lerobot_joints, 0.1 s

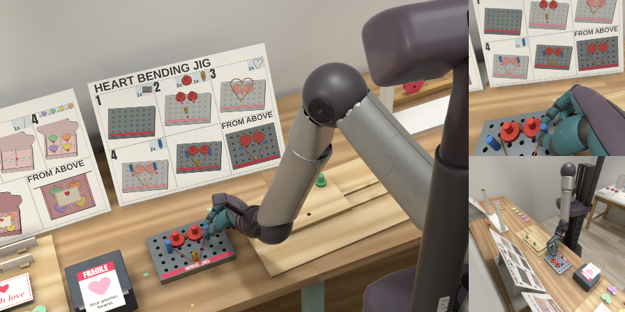R joints -44 52 6 110 32 -39 40, 459 414 57, 16 65 -74, 97 -25 0, 3, tips 15 34 125, 16 60 126, 7 44 74, -10 40 65, -21 40 58. Torso joints 662. Camera -531 434 1197, 72 -7 -69, -17 -98 -8
{"j1.pos": -44.4, "j2.pos": 52.1, "j3.pos": 6.1, "j4.pos": 109.6, "j5.pos": 31.5, "j6.pos": -39.2, "j7.pos": 39.7, "grip.pos": 3, "thumb_x.pos": 14.5, "thumb_y.pos": 33.7, "thumb_z.pos": 124.8, "index_x.pos": 15.6, "index_y.pos": 60.3, "index_z.pos": 125.7, "middle_x.pos": 6.6, "middle_y.pos": 43.9, "middle_z.pos": 73.7, "ring_x.pos": -9.9, "ring_y.pos": 40.1, "ring_z.pos": 64.8, "little_x.pos": -21.1, "little_y.pos": 39.5, "little_z.pos": 58.3, "t1.pos": 661.8}

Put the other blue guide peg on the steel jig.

{"j1.pos": -45.2, "j2.pos": 45.7, "j3.pos": 5.4, "j4.pos": 112.0, "j5.pos": 34.7, "j6.pos": -35.6, "j7.pos": 37.0, "grip.pos": 19, "thumb_x.pos": 14.6, "thumb_y.pos": 20.7, "thumb_z.pos": 124.8, "index_x.pos": 14.6, "index_y.pos": 73.3, "index_z.pos": 125.7, "middle_x.pos": 6.6, "middle_y.pos": 43.8, "middle_z.pos": 74.2, "ring_x.pos": -10.0, "ring_y.pos": 40.4, "ring_z.pos": 65.0, "little_x.pos": -21.1, "little_y.pos": 39.5, "little_z.pos": 59.3, "t1.pos": 661.9}
